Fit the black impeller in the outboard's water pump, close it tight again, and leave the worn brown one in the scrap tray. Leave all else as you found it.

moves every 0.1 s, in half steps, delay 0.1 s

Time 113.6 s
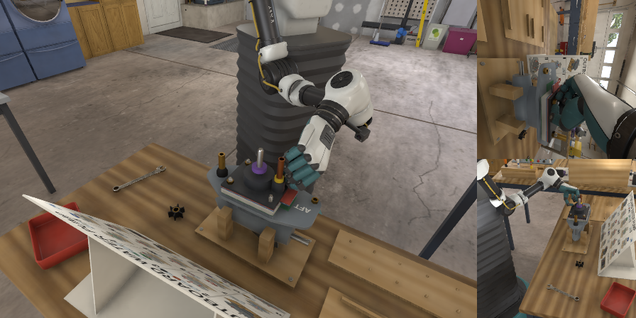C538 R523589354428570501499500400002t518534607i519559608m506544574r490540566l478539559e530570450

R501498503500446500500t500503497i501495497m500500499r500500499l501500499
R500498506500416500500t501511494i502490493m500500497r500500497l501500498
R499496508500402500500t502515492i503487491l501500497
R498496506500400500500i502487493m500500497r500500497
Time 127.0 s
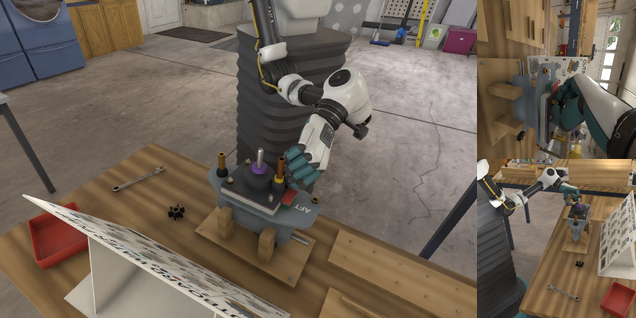C538 R523589354428570500500501400003t518534607i518560608m507543574r490540566l478539560e529570451

R501496504500482500500t500497499i500498500
R501498504500446500500t501502497i501496497m499500499r500500499l501500499
R500500506500416500500t501509495i502491494m500500497r500500497l501500497
R499498508500400500500t502514493i503487492
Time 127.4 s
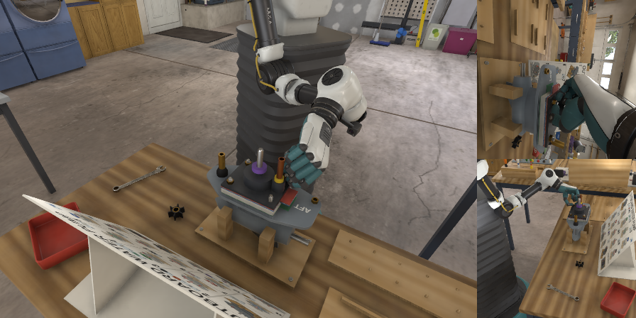C538 R523589353429570487519501402002t518533605i519558607m506543573r490540565l479539559e528571453

R498496506500400500500m500500497r500500497l501500497
R499496504498404499500t502515492i503486492m500500497r500500497l501500497
R499496504498410499500t502512494i503487494l500500498
R501496504498434499500t500505498i501495498m500500501r500500501l500500501
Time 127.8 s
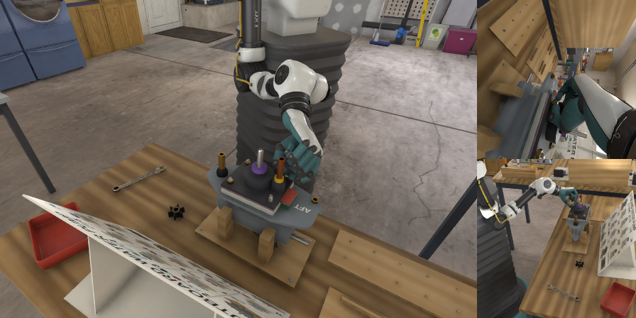C538 R523589352454570445577500436001t518534606i518558607m507543569r490540561l479539555e504575465

Rt500499500i500501500
R502498501500514500500t500496501i500503499
R503498499500552500500t500496500i500503499
R504498499500580500500t500498500
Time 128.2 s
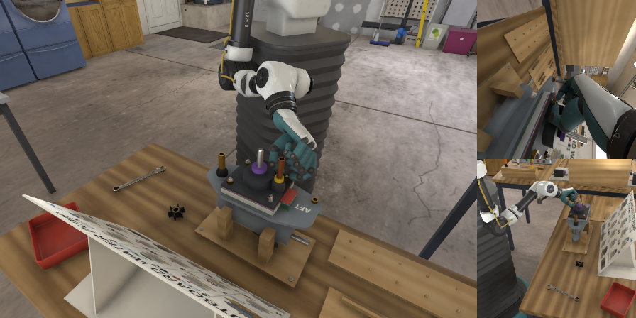C538 R523589352455570445578500437006t518531606i518561607m507543570r490540563l479539557e503575465

R504498499501594503500
R504496499501600503500i500502501m500500501r500500501l500500501
R503496497499602502500t500499500m500500502r500500502l500500502
R501494496497592501500t500505500i500496501m500500504r500500503l500500503
